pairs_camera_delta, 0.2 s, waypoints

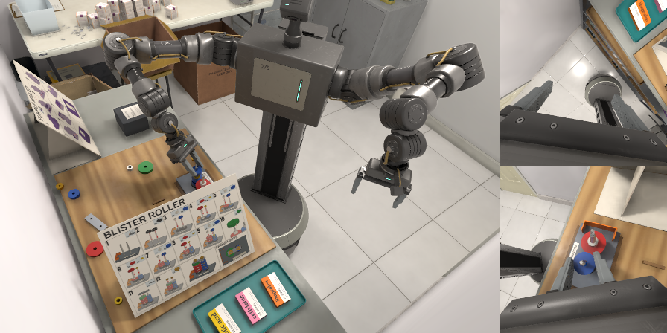R -198 9 1275, 45 76 47, -44 65 -62, 37. L 361 86 997, -8 66 75, -93 -33 19, 110. Base. Camera 1090, 8 -66 -75

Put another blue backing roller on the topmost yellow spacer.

R: position x=-1 y=+11 z=+14 rotation rx=+0.1 ry=-0.2 rz=+0.4 grip=-37 | L: position x=+0 y=+0 z=+0 | base forward=+0 left=+0 turn_left=+0.0
